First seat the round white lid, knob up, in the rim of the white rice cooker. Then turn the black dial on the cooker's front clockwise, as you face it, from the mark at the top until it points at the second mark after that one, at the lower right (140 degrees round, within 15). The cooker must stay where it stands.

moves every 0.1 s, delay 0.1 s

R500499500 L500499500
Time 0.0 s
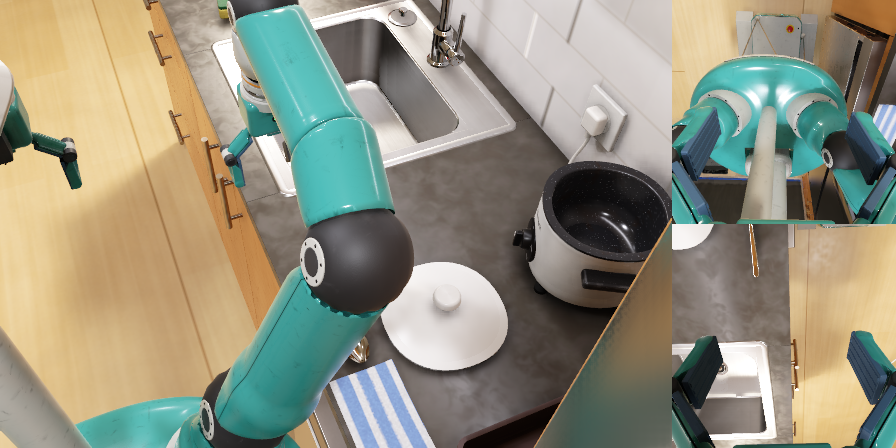C550 R481656405500600500407500462096e504613339 L413641380500600500593500538096e378610324

R507501498500499500500
R518505496499498499500
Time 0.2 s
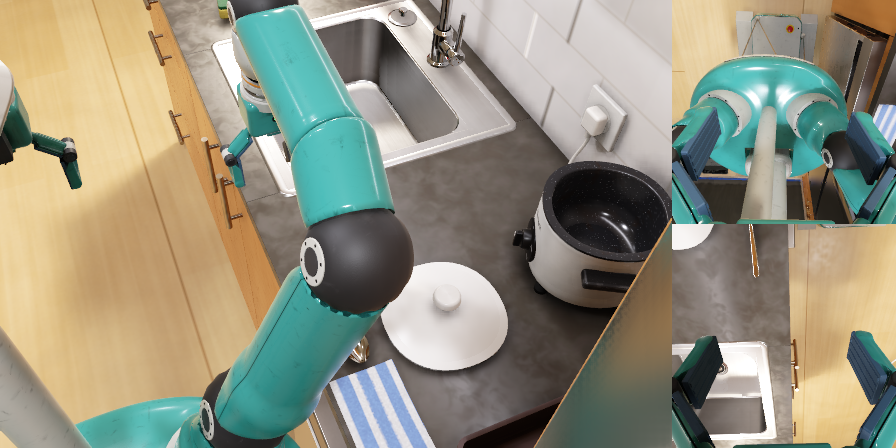C550 R481656405500600500408500462096e504613339 L413641380500600500593500538096e378610324

R532510494497493496500
R542515492494486493500
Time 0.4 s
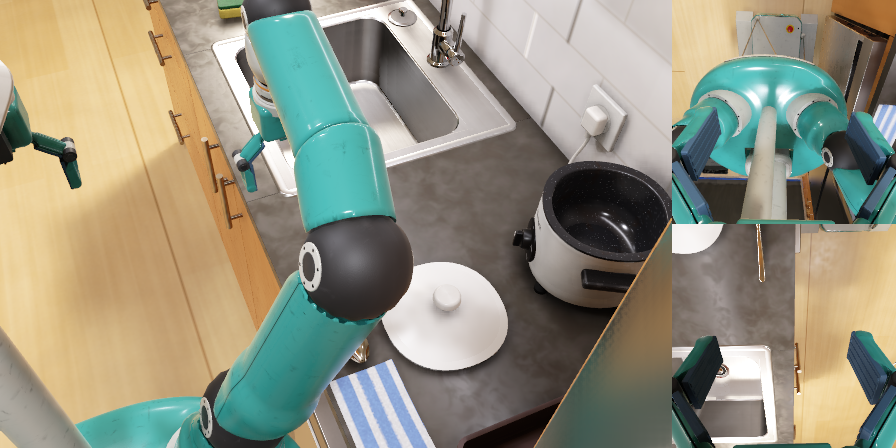C550 R486658404501600499409500459096e504613337 L413641380500600500593500538096e378610324

R547518491492482491500
R548519491490479490500
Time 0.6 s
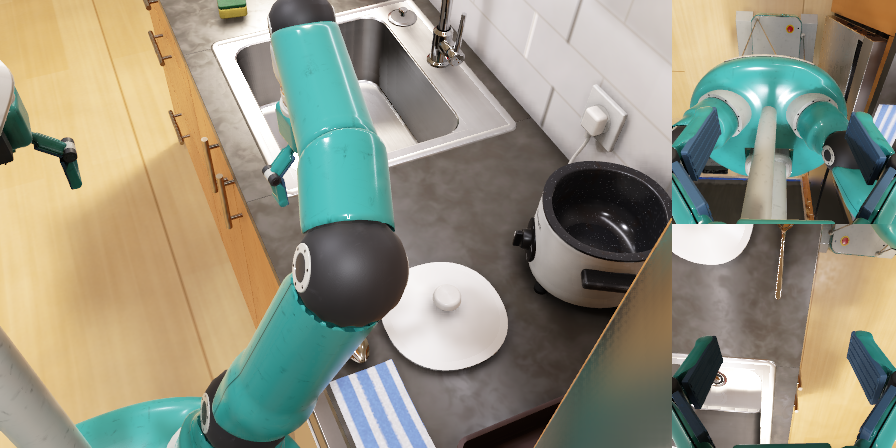C550 R496662402507600494414503448096e502613335 L413641380500600500593500538096e378610324

R548520491490478489500
R548522491490477488500
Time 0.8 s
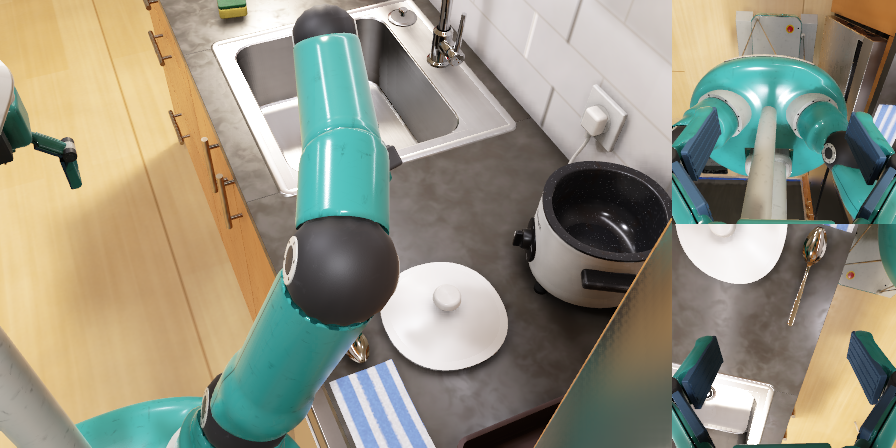C550 R507667400515598488424504435096e501612335 L413641380500600500593500538096e378610324

R546524492490477488500
R544526492490477488500
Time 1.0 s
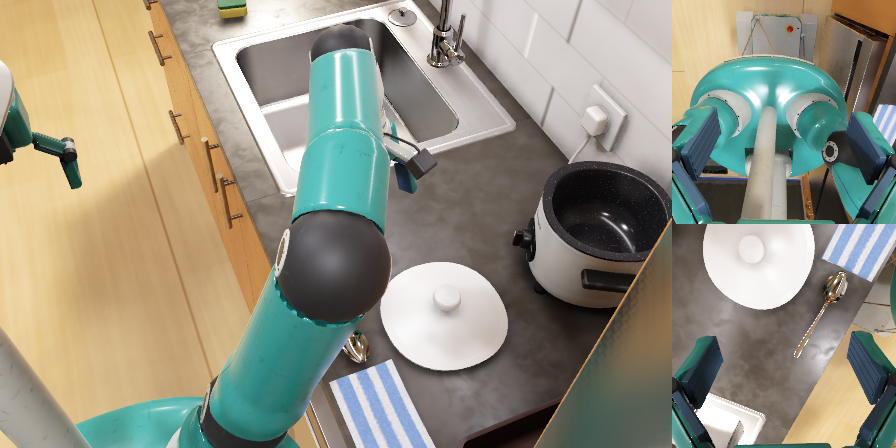C550 R517672398526595485437505423096e499611336 L413641380500600500593500538096e378610324

R541530492491478489500
R538534493492480490500
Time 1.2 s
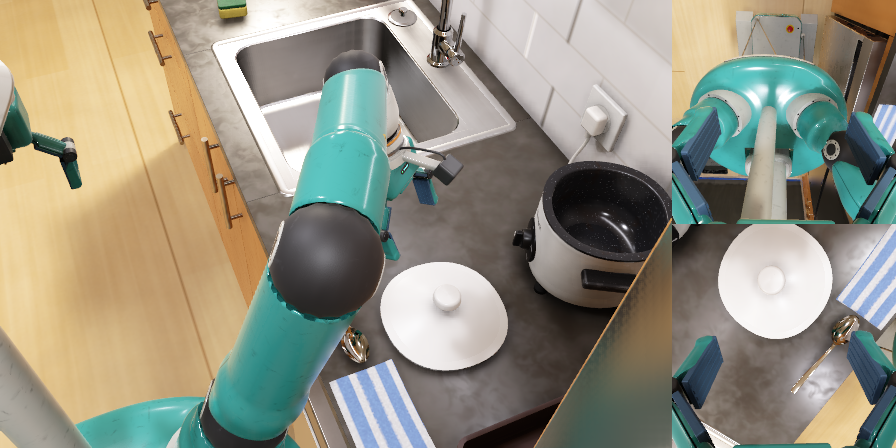C550 R526678397536592483451503413096e498611336 L413641380500600500593500538096e378610324

R529532494494486492500
R517527496497492495500
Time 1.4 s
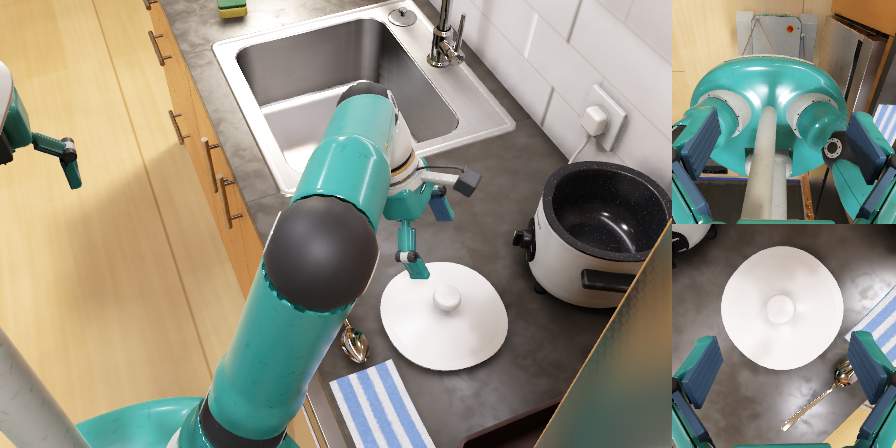C550 R534686395544588483463500407096e496611338 L413641380500600500593500538096e378610324

R508517498
R503507500
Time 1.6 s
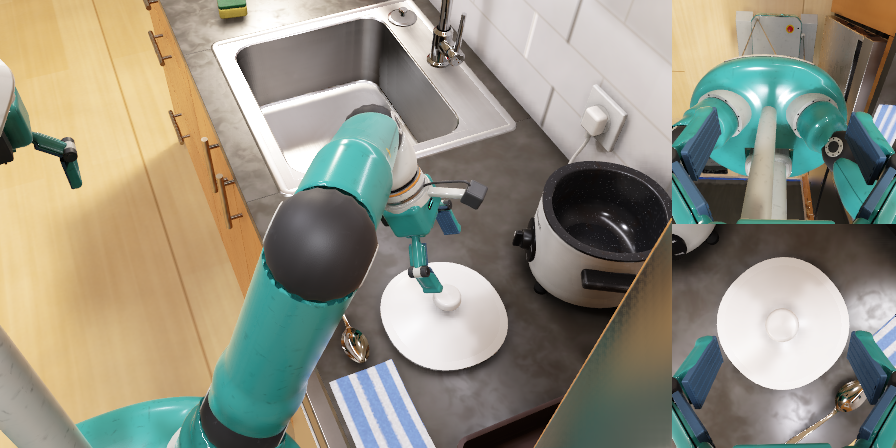C550 R537692394547587483467499406096e496611340 L413641380500600500593500538096e378610324

hold
hold
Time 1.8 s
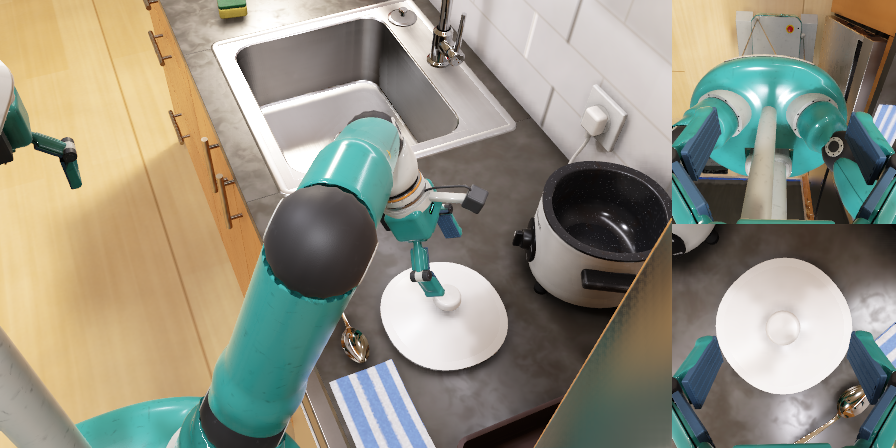C550 R538693394547587483467500406096e496611341 L413641380500600500593500538096e378610324

hold
hold
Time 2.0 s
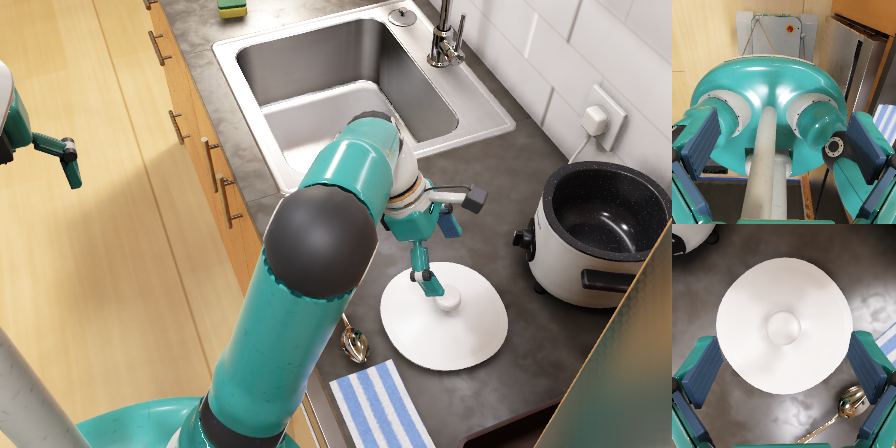C550 R538693394547587484467500406096e496611341 L413641380500600500593500538096e378610324

hold
R500497499
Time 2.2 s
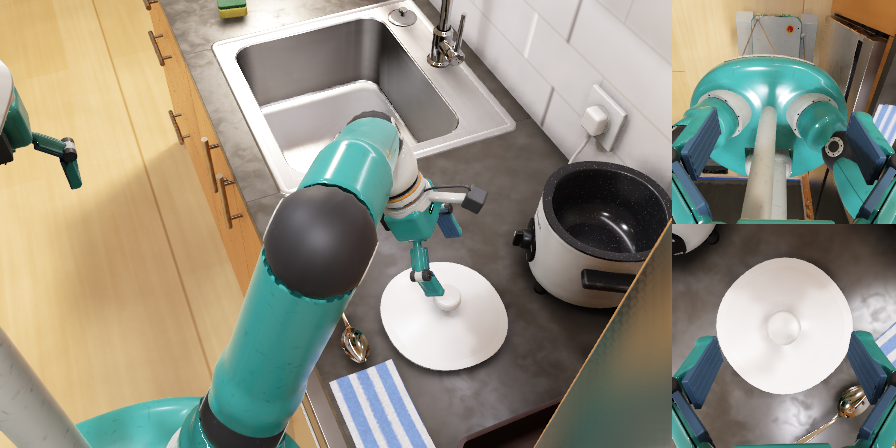C550 R538693394547587484467500406096e496611341 L413641380500600500593500538096e378610324

hold
hold
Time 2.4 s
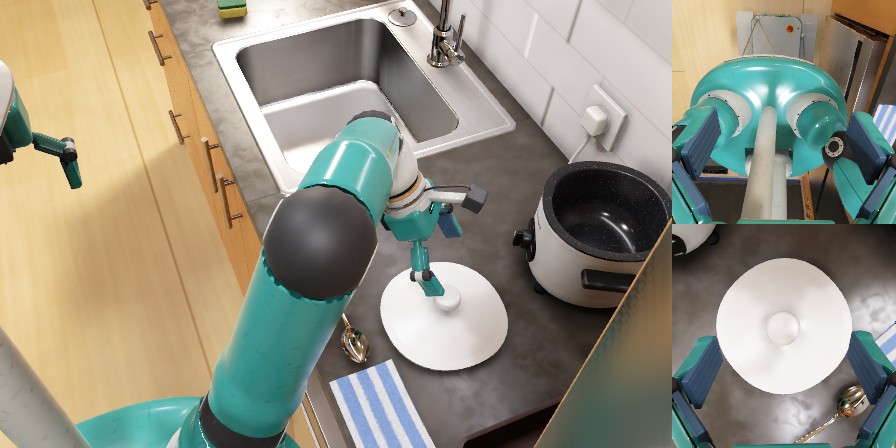C550 R538692394547587484467500406096e496611341 L413641380500600500593500538096e378610324

hold
R500510501500500500470
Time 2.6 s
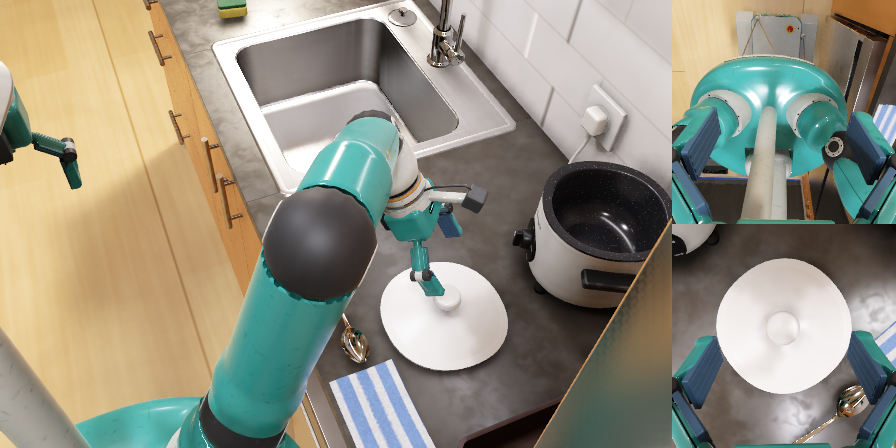C550 R538692394547587484467500406096e496611340 L413641380500600500593500538096e378610324

R499521502
R501528501
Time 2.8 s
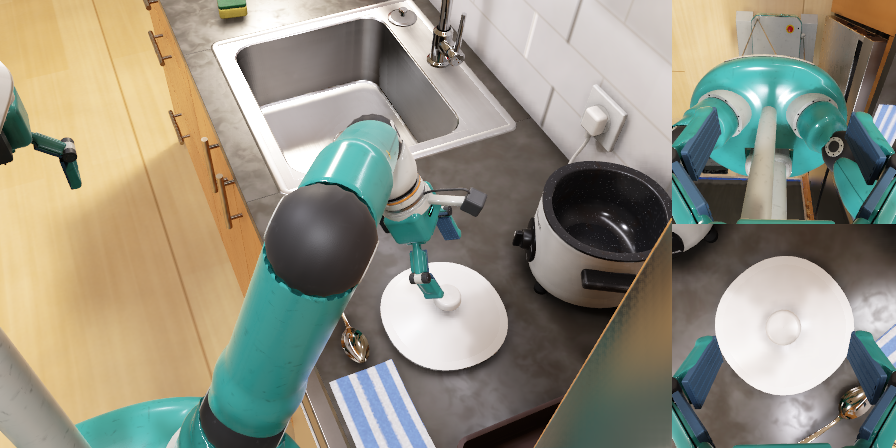C550 R537696395547587484467500406095e496611341 L413641380500600500593500538096e378610324

R503531499
R504528498
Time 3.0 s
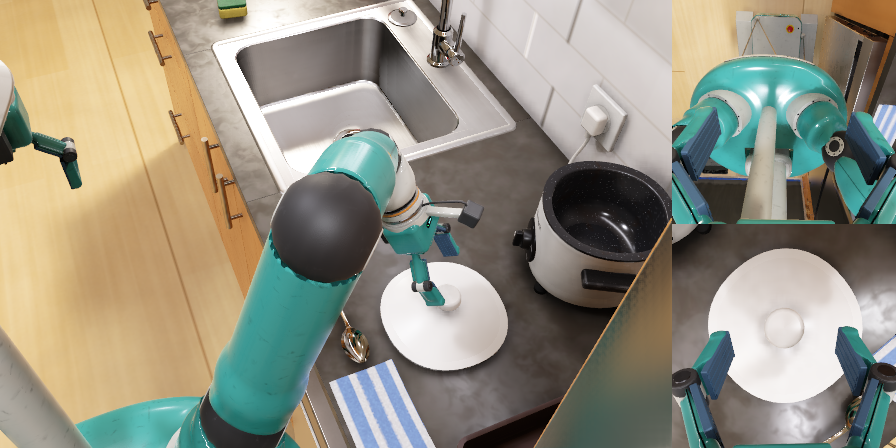C550 R538702395547587483467500406074e498611345 L413641380500600500593500538096e378610324

R505522498
R504515498
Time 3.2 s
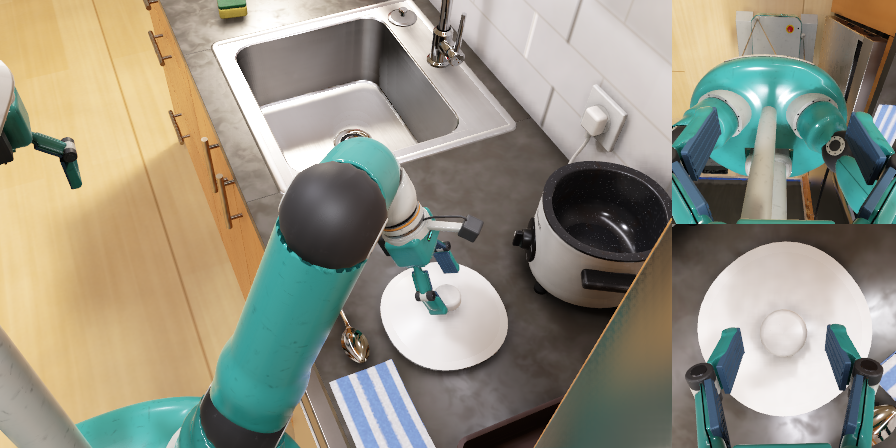C550 R539708394547587483467500406066e499612349 L413641380500600500593500538096e378610324

R502510498
R502504499
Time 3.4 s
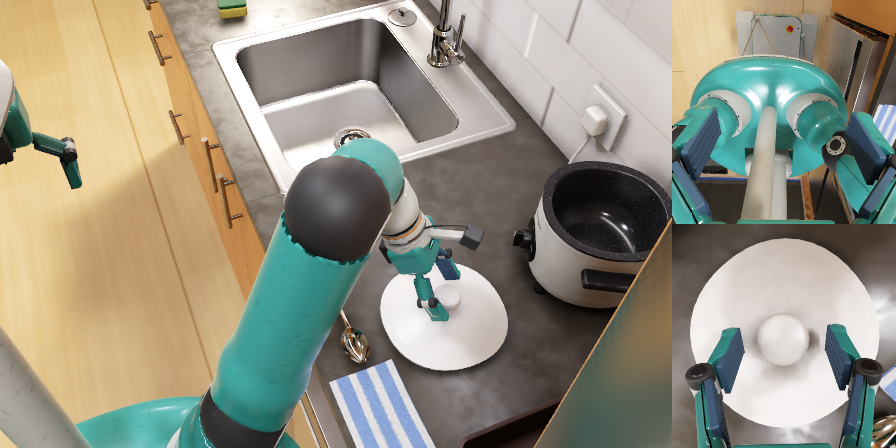C550 R540712394547587483467500406066e500613351 L413641380500600500593500538096e378610324

hold
R500499500
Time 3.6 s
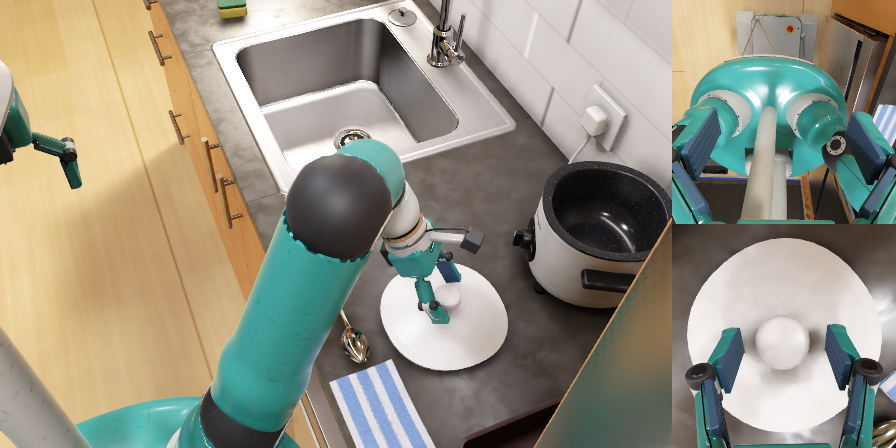C550 R540713394547587484467500406066e500613352 L413641380500600500593500538096e378610324

hold
R500499500500499500463
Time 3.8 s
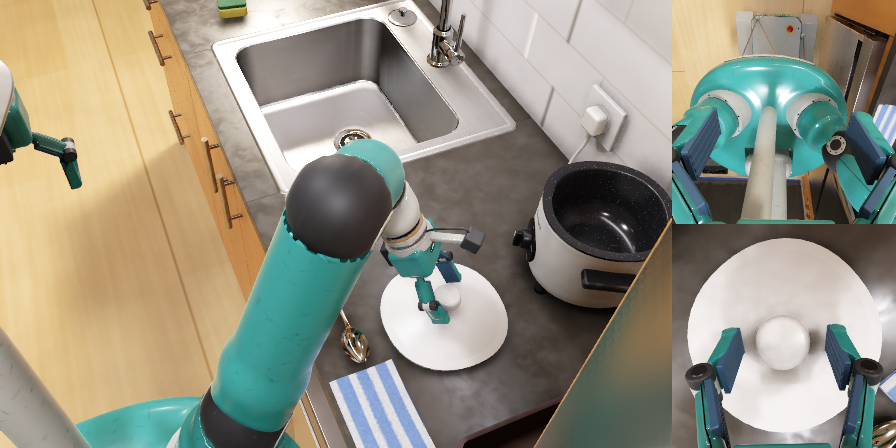C550 R540713394547587484467500406066e500613352 L413641380500600500593500538096e378610324

hold
hold
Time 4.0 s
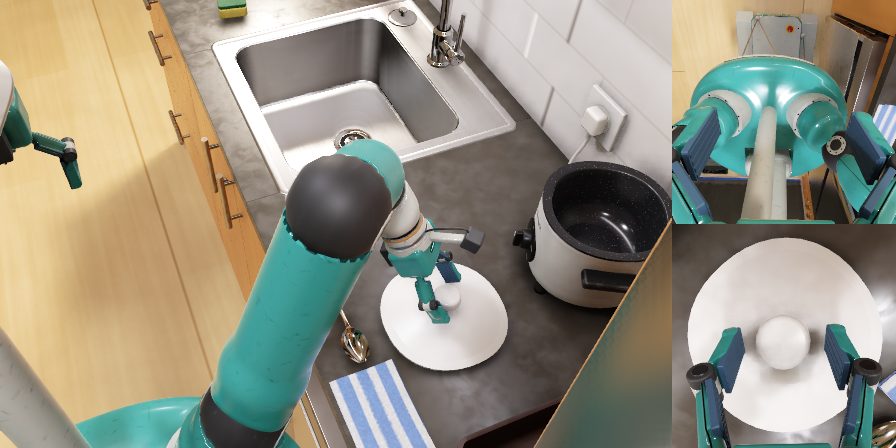C550 R540713394547587484468500405062e500613352 L413641380500600500593500538096e378610324

hold
hold
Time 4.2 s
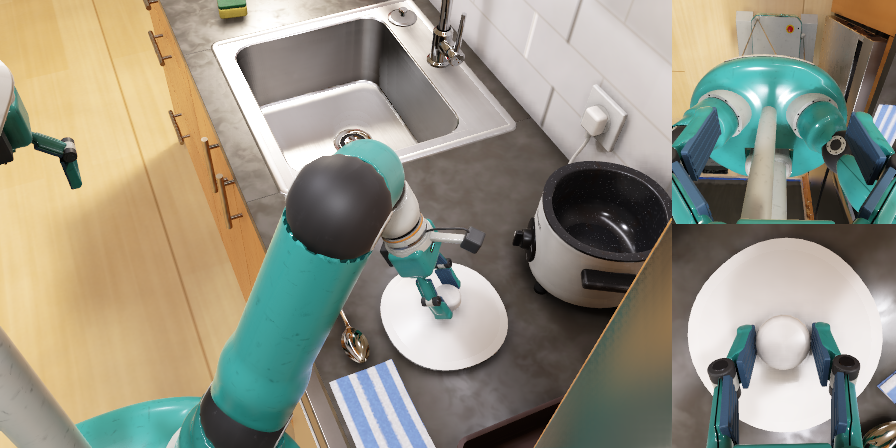C550 R540713394547587484468500405043e500613352 L413641380500600500593500538096e378610324

hold
R500498499
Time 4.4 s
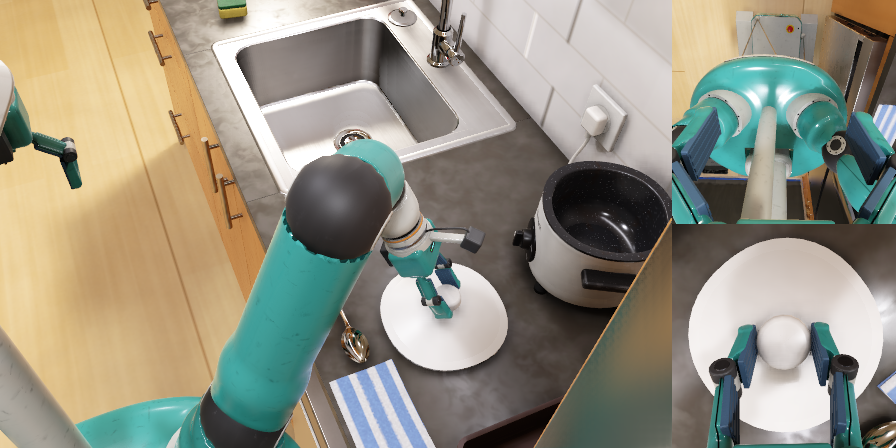C550 R540713394547587484468500405043e500613352 L413641380500600500593500538096e378610324

R500491499
R500481500
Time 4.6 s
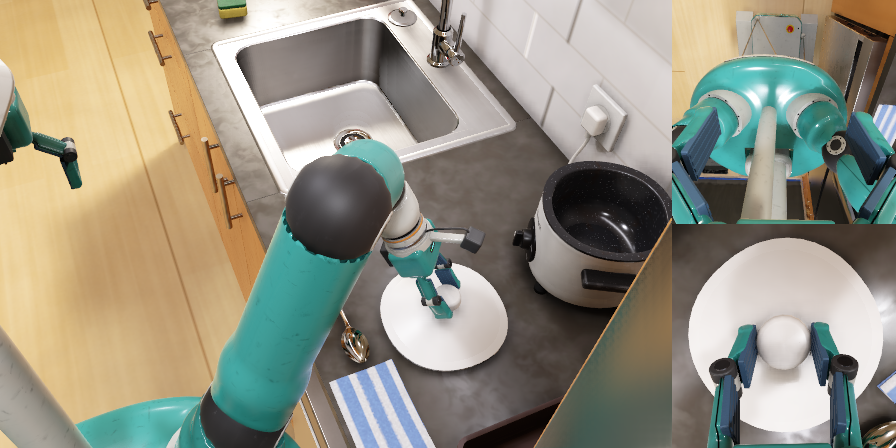C550 R540712394547587484468500405043e500613352 L413641380500600500593500538096e378610324

R500469501
R500458500
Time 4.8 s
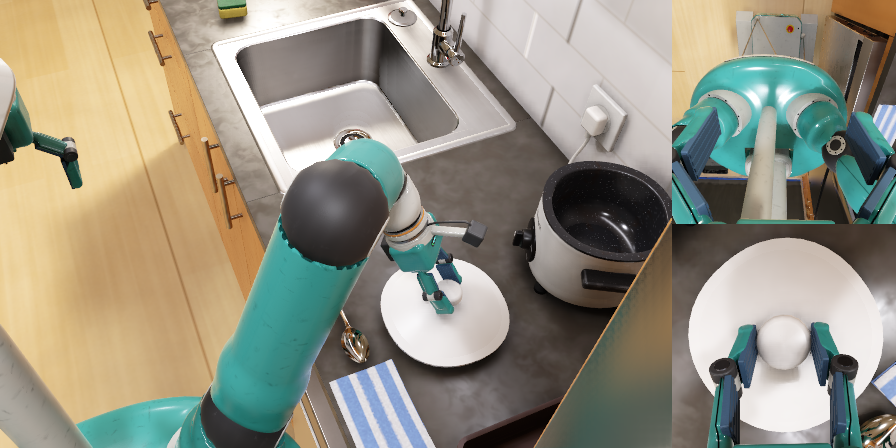C550 R540708394547587484468500405043e499612350 L413641380500600500593500538096e378610324

R502450501500498500500
R505446502500496500500
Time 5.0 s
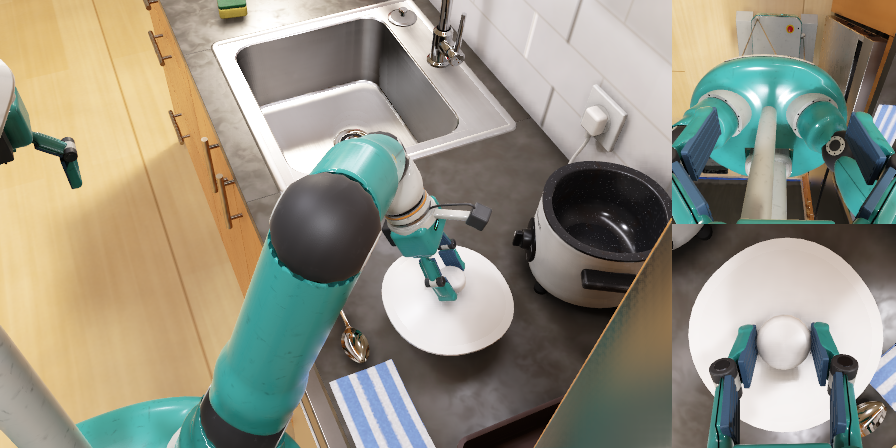C550 R540698394547587484468500405043e497611345 L413641380500600500593500538096e378610324

R512447504500494499500
R519450508500492499500
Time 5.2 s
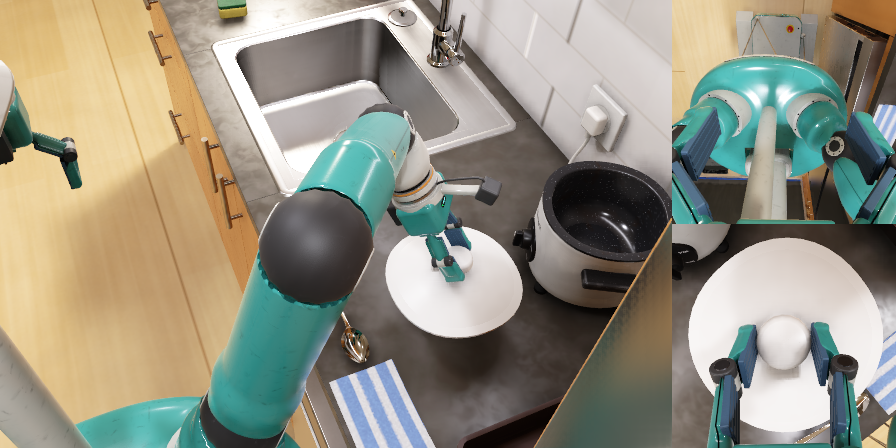C550 R541686395547587486472500404043e495610339 L413641380500600500593500538096e378610324

R530458512500492500500
R540468516500492499500
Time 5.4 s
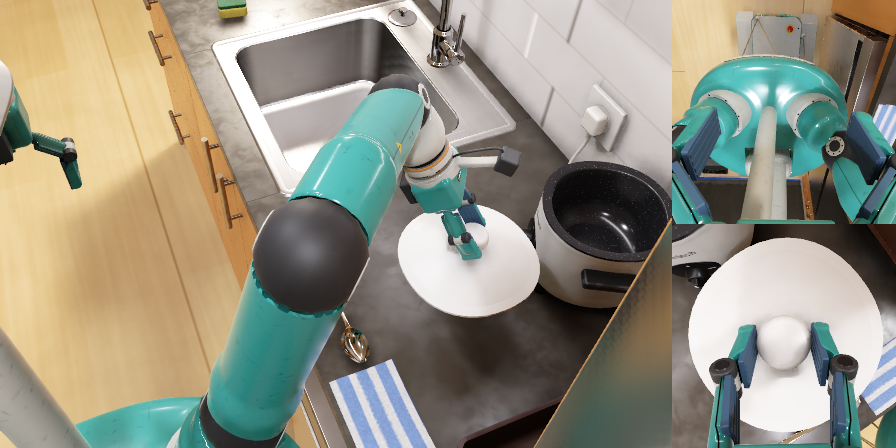C550 R549674398548587490480500402043e494610338 L413641380500600500593500538096e378610324

R546478519500491499500
R548486521500491499500
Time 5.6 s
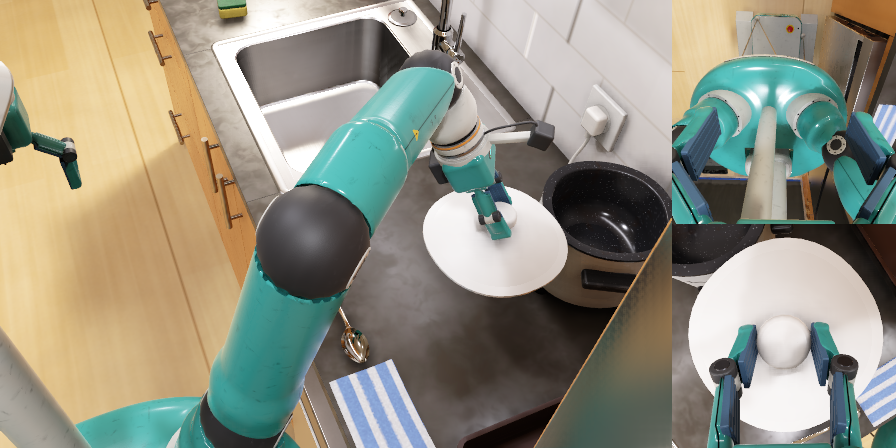C550 R556671401549587492484500401043e495610340 L413641380500600500593500538096e378610324

R550492521500491499500
R550496521500491499500
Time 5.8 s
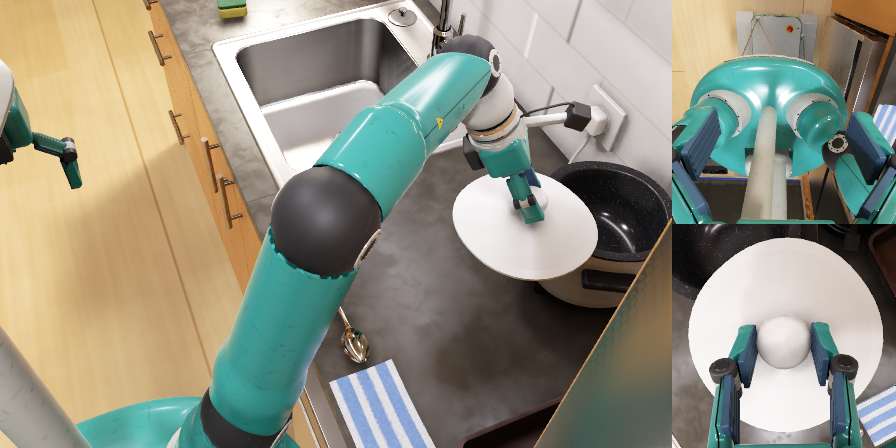C550 R567668405549587495491499400043e497611347 L413641380500600500593500538096e378610324

R551499521501492498500
R550502520501493498500
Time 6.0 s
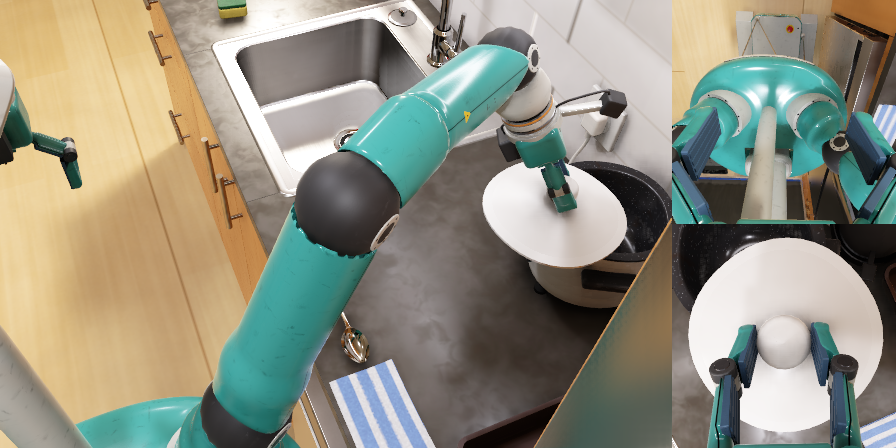C550 R578668410549587498498499400043e502614354 L413641380500600500593500538096e378610324

R543503518500496499500
R536503515500498499500
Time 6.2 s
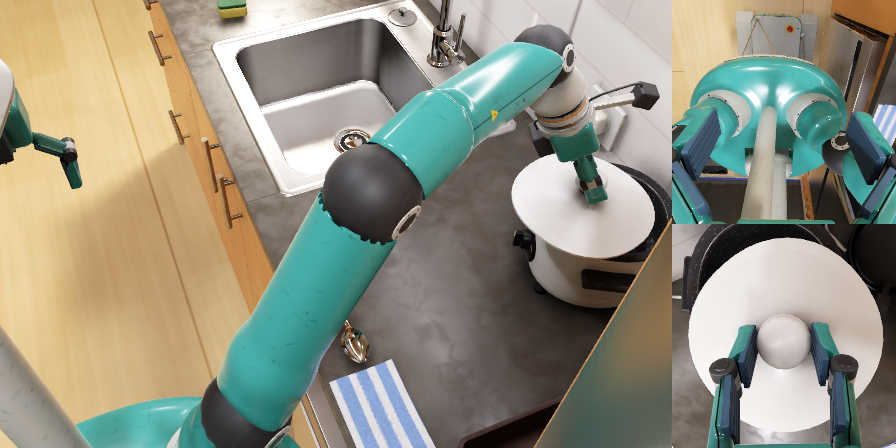C550 R588669414549587501502500400043e508618360 L413641380500600500593500538096e378610324

R527503511
R519502508
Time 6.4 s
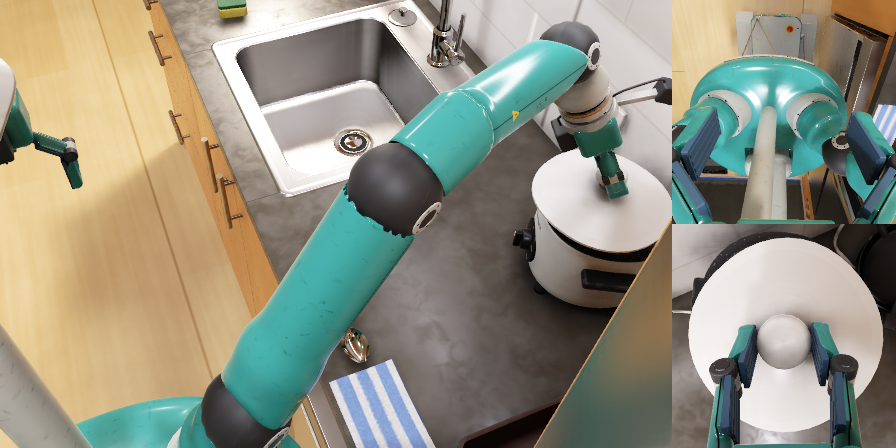C550 R596670417549587501503500400043e514623366 L413641380500600500593500538096e378610324

R510500504
hold
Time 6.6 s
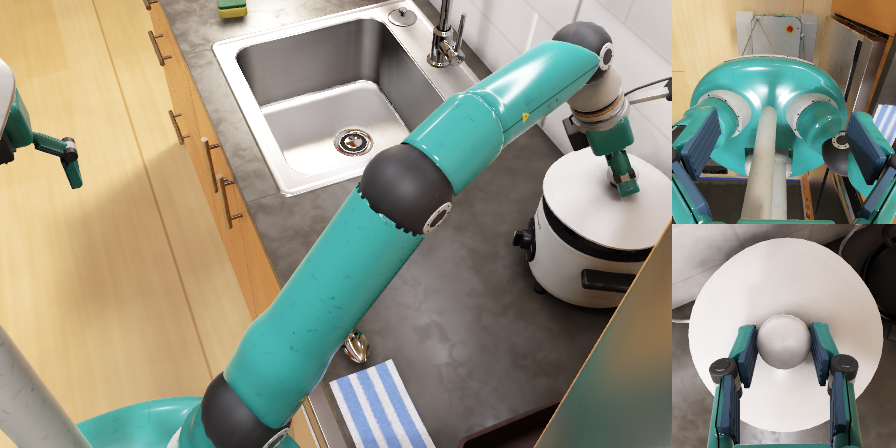C550 R599671419550587501503500400043e517626369 L413641380500600500593500538096e378610324

hold
hold
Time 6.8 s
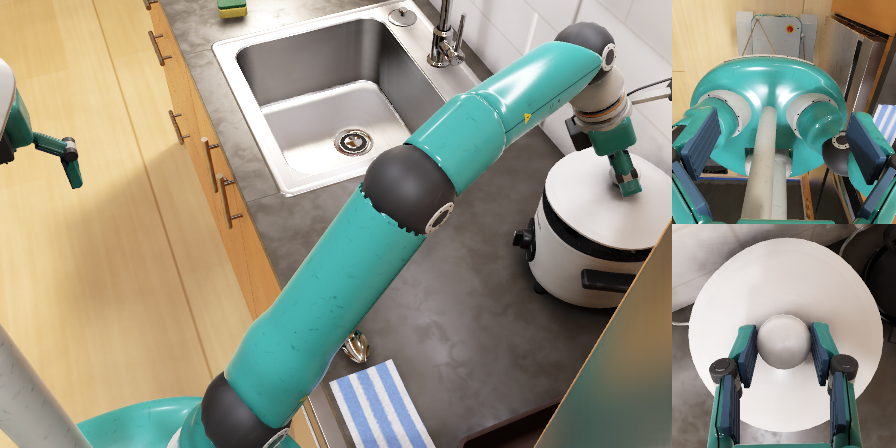C550 R600671419550587501503500400043e518627370 L413641380500600500593500538096e378610324

hold
hold
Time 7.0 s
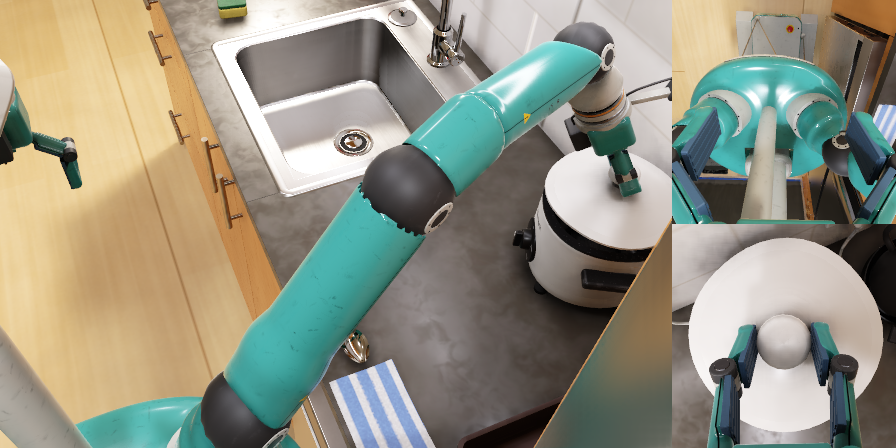C550 R600671419550587502503500400043e517627370 L413641380500600500593500538096e378610324

R500502499497500499500
R500506499494500499500
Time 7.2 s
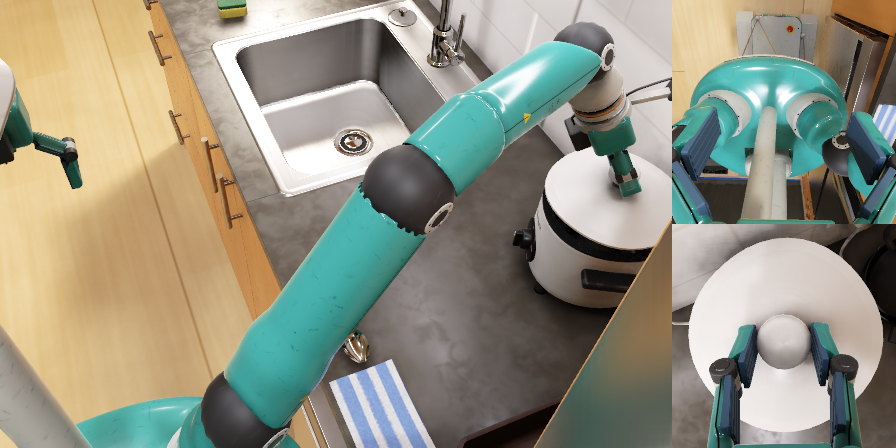C550 R600671419550587501503499400043e517627370 L413641380500600500593500538096e378610324

R500508500495500499500
R500507501
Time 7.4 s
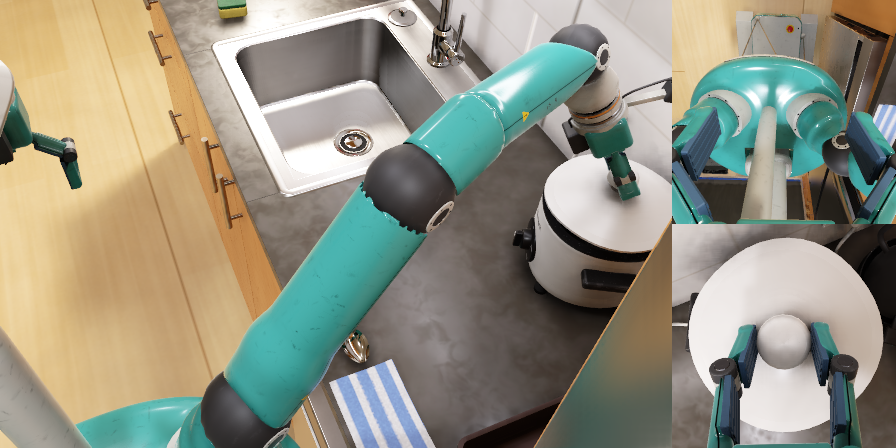C550 R600674419551586497503494400043e518628371 L413641380500600500593500538096e378610324

R500503502
R501499502500500499500
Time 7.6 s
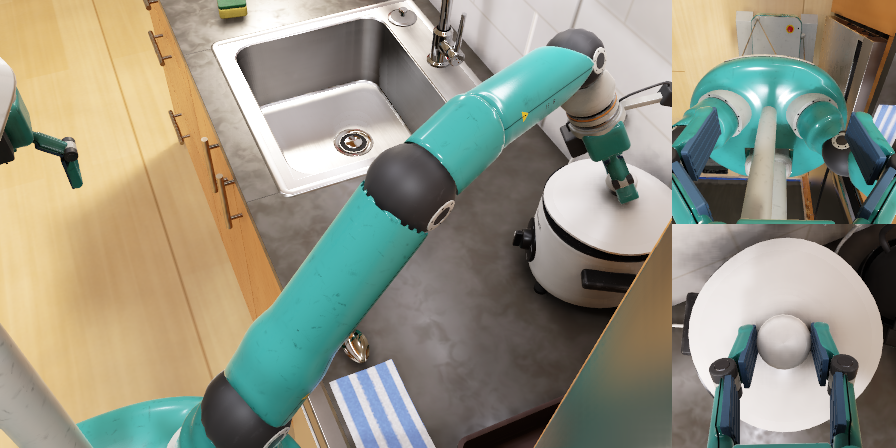C550 R600676419551586496503494400043e518628371 L413641380500600500593500538096e378610324

R500499500502500497500
R497500498504500496500
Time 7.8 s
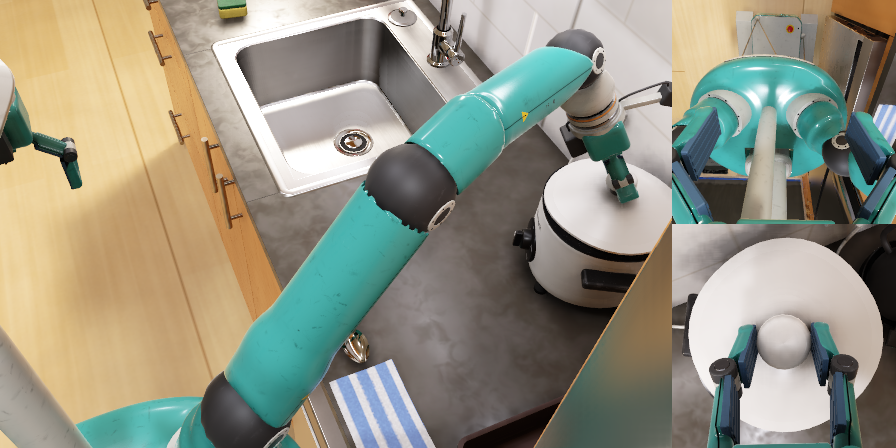C550 R600676420552585496503494400043e518629372 L413641380500600500593500538096e378610324

R495498498503499497500
R495498499501499500500
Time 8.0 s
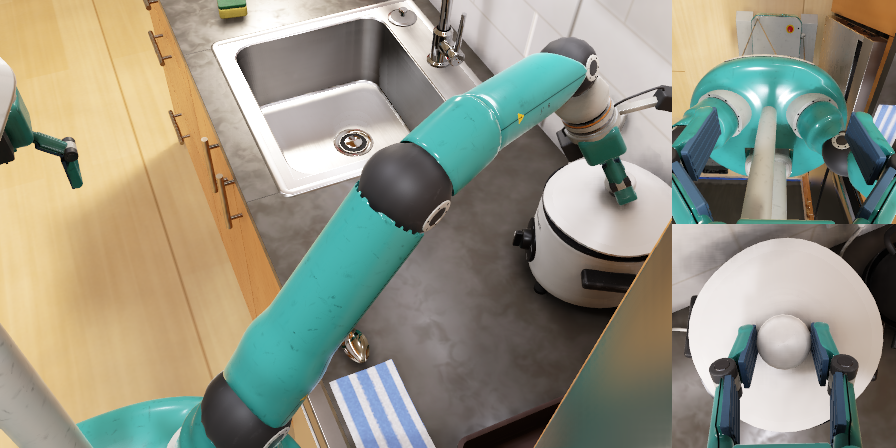C550 R600676419555584499503497400043e517626370 L413641380500600500593500538096e378610324

R498502500502500503500
R501504499503500504500
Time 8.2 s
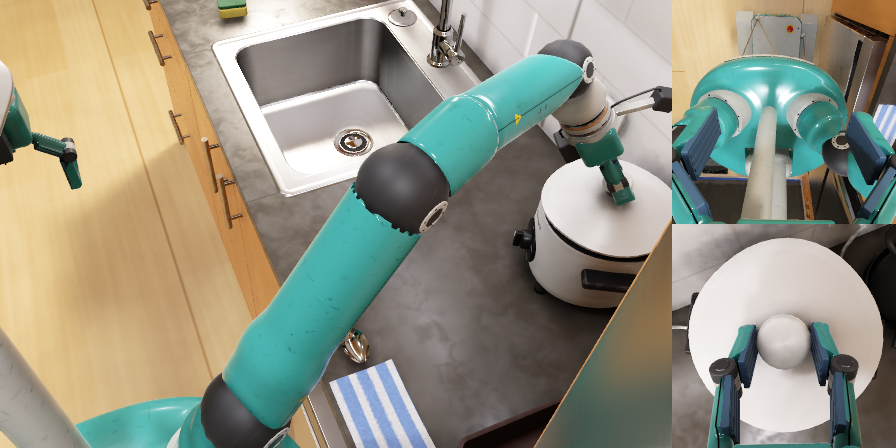C550 R599677419554584500504498400043e516625369 L413641380500600500593500538096e378610324

R500503499502500503500
hold
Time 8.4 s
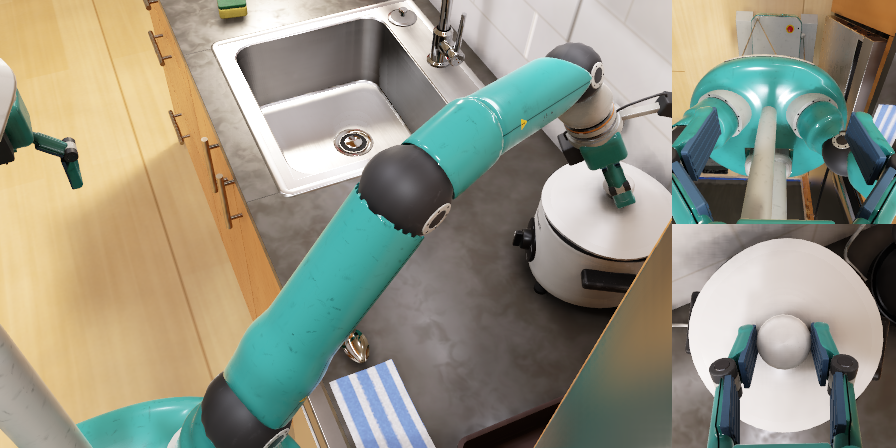C550 R600678419552586502504501400043e516626369 L413641380500600500593500538096e378610324

hold
hold
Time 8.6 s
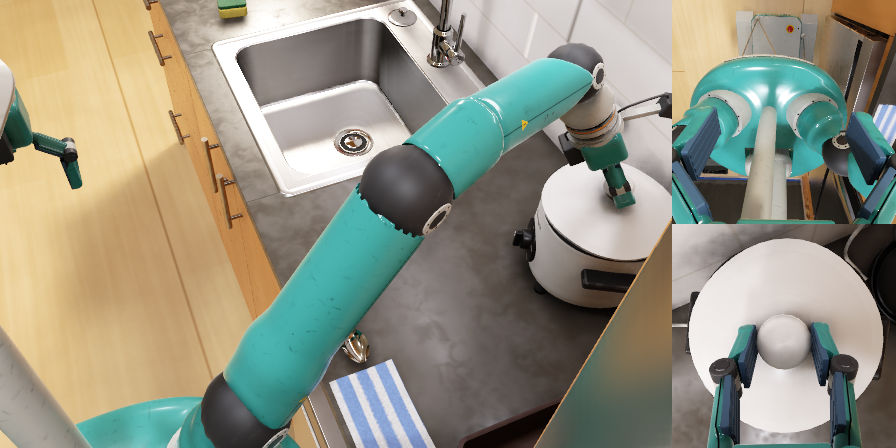C550 R600678419551586502504500400043e517626369 L413641380500600500593500538096e378610324

R499497500
hold
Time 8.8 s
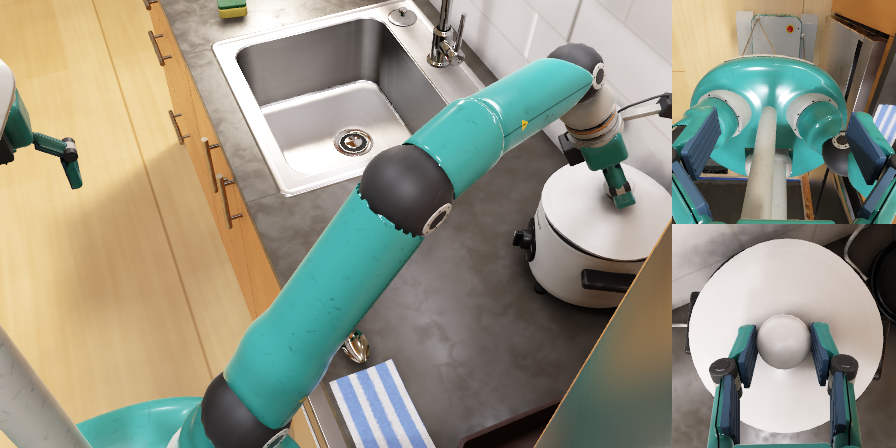C550 R600678419551586502504500400043e517626369 L413641380500600500593500538096e378610324

hold
hold
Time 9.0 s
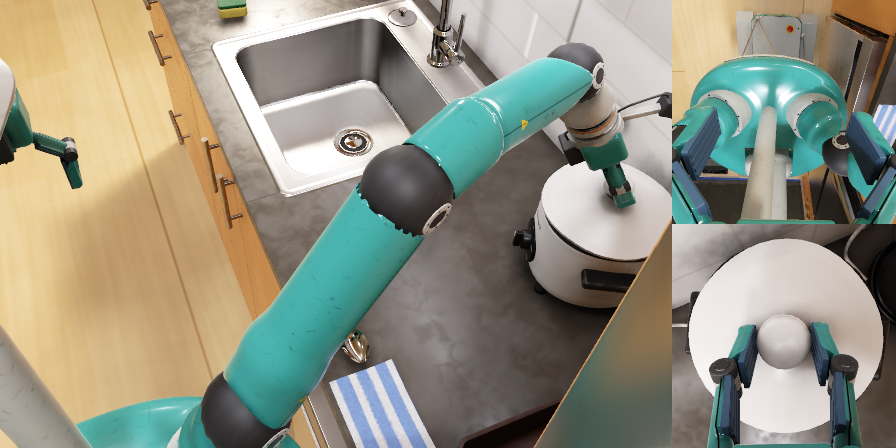C550 R600678419552586502504500400043e517626369 L413641380500600500593500538096e378610324

R500499499500500500511
hold
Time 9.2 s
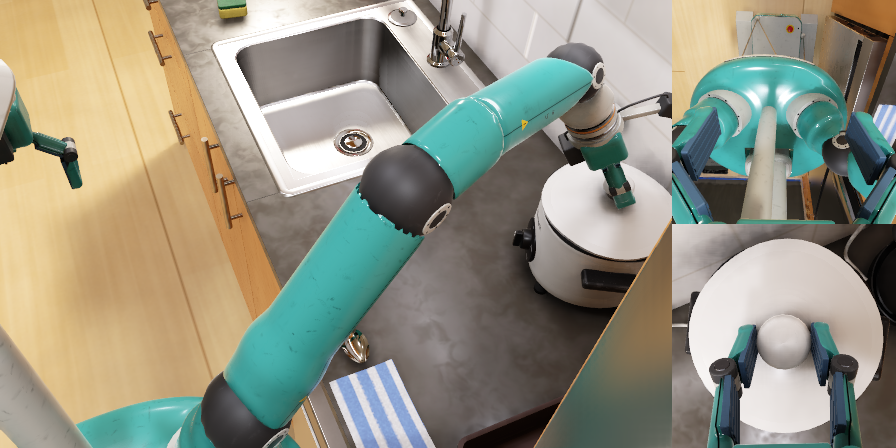C550 R600678419552586502504500400043e517626369 L413641380500600500593500538096e378610324

hold
hold
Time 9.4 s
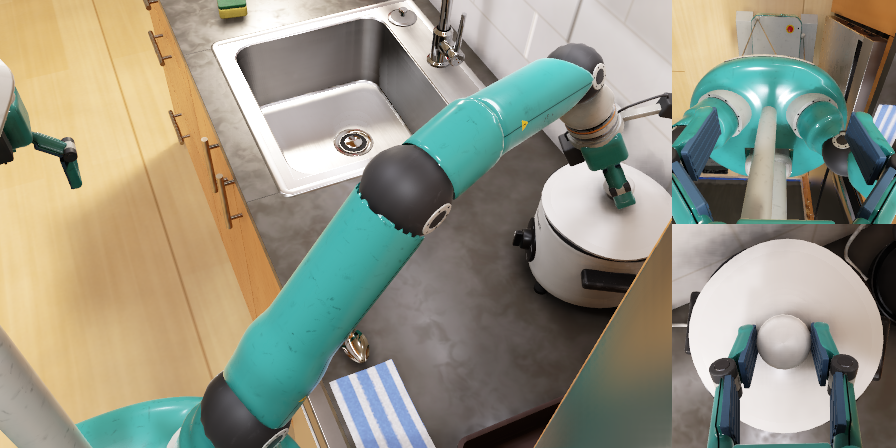C550 R600678419551586502504500400044e517626369 L413641380500600500593500538096e378610324

hold
hold
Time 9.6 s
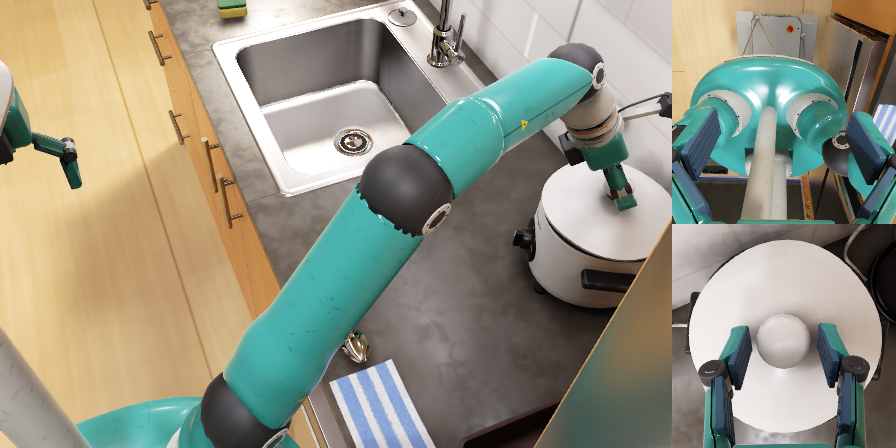C550 R600677419552586502504500400054e517626369 L413641380500600500593500538096e378610324

R499499500
R495495500
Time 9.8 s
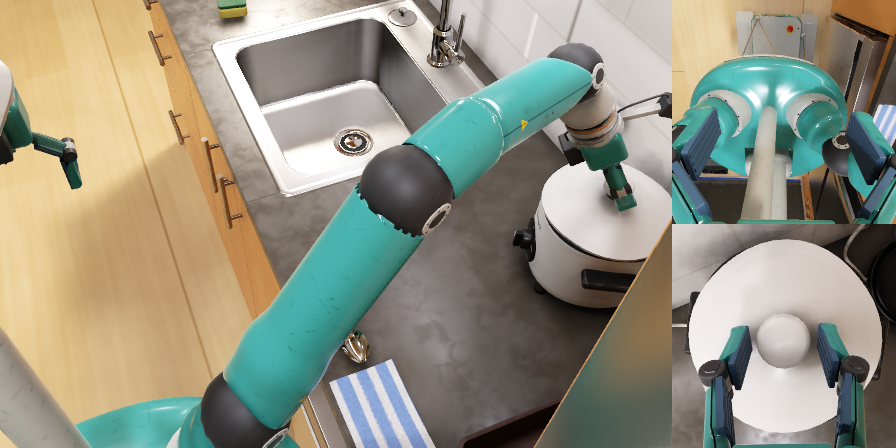C550 R600678419552586502504500400054e517626369 L413641380500600500593500538096e378610324

R490490500
R480486501499500500500
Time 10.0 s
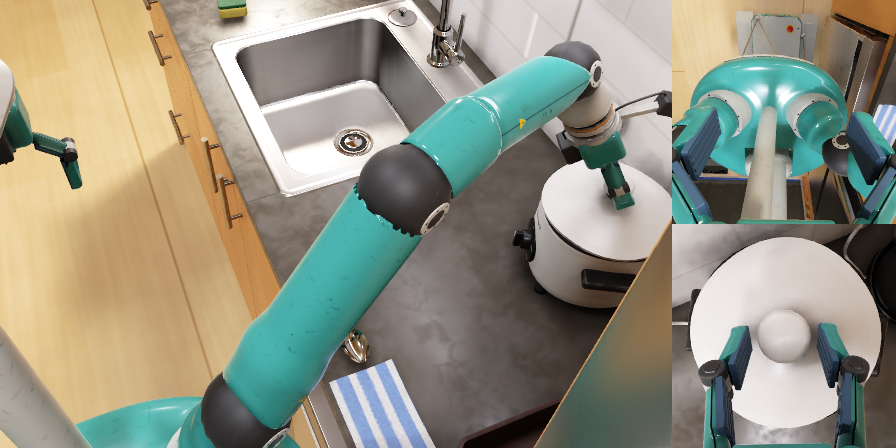C550 R598676419552586502504500400054e515625368 L413641380500600500593500538096e378610324

R471484502496500499500
R464488504489498496500
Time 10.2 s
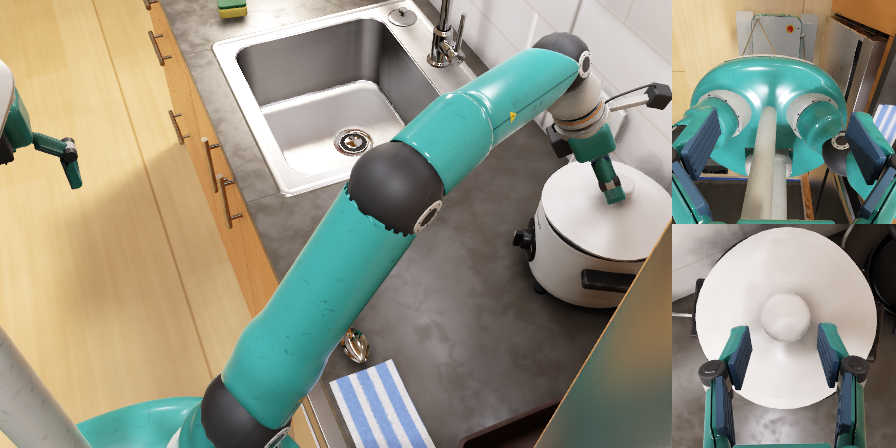C550 R593673419552586501504499400054e514623367 L413641380500600500593500538096e378610324

R461495505481496492500
R463503506477494489500
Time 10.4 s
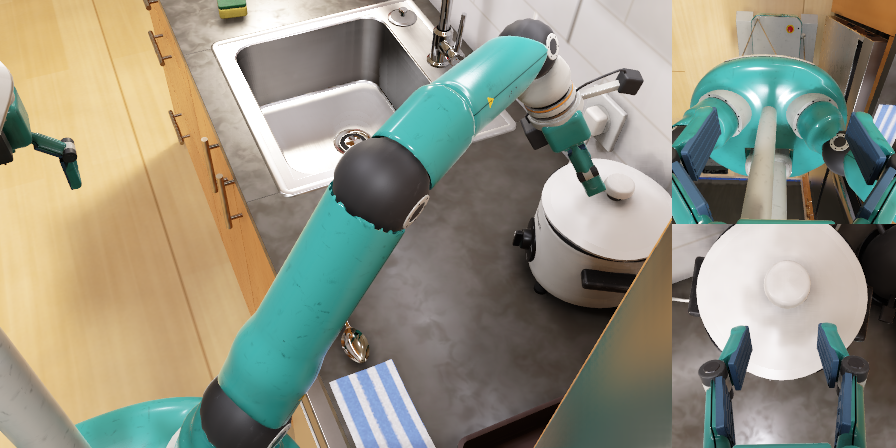C550 R585671420556583493506488401054e510621366 L413641380500600500593500538096e378610324

R467509505476494489500
R471514505475495489500
